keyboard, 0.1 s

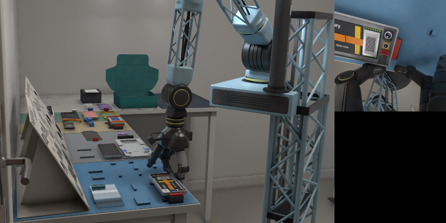R 36 518 1396, -1 100 0, -46 0 89, 18, tips 0 -22 158, 30 120 161, 0 19 160, -30 125 157. Base. Camera 1336, 1 21 98, 100 -3 0

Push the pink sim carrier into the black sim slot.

> d3 w1 x1 index 0 -1 1
